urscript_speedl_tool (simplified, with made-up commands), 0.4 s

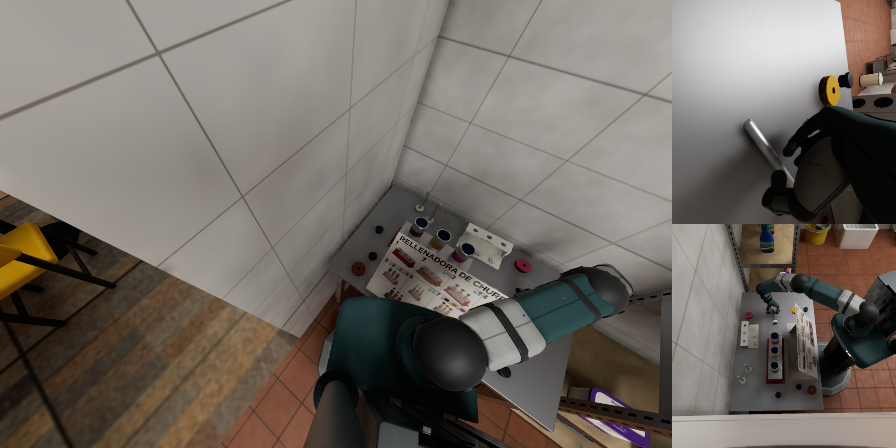R 692 910 193, -28 85 45, -41 32 -85, 11, tips 17 28 106, 18 66 108, 6 44 74. Base. Camera 931, 0 86 51, 100 0 0

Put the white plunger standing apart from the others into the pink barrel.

speedl(in_tool([0.012, 0.011, 0.028, 0.00, 0.00, 0.00]), a=5)
rq_move(225)
set_thumb([0.000, 0.000, 0.000])
set_index([0.000, 0.000, 0.000])
set_middle([0.000, 0.000, 0.000])
set_base([0.000, 0.000, 0.000])
